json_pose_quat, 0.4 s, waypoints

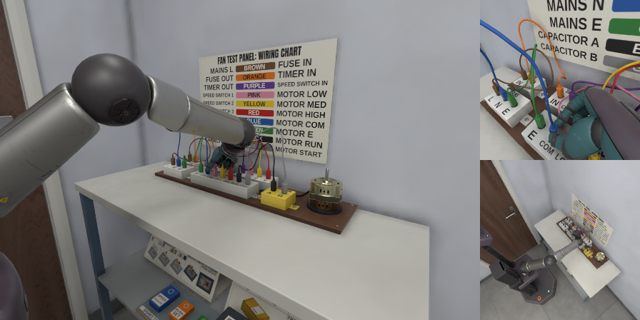R 676 20 69, -21 63 -75, 94 34 2, 2, tips 16 35 124, 16 58 125, 7 44 64, -10 41 59, -21 40 53. Base. Camera 107 -543 302, 77 59 -25, 60 -80 0
{"arm": {"position": [0.676, 0.020, 0.069], "rotation": [0.284, -0.533, -0.768, -0.213], "gripper": 0.002, "thumb": [0.016, 0.035, 0.124], "index": [0.016, 0.058, 0.125], "middle": [0.007, 0.044, 0.064], "ring": [-0.010, 0.041, 0.059], "little": [-0.021, 0.040, 0.053]}, "base": [0.000, 0.000, 0.000]}

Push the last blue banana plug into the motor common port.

{"arm": {"position": [0.672, 0.004, 0.104], "rotation": [0.284, -0.537, -0.765, -0.214], "gripper": 0.014, "thumb": [0.015, 0.027, 0.124], "index": [0.016, 0.066, 0.125], "middle": [0.006, 0.045, 0.077], "ring": [-0.010, 0.040, 0.066], "little": [-0.021, 0.039, 0.058]}}
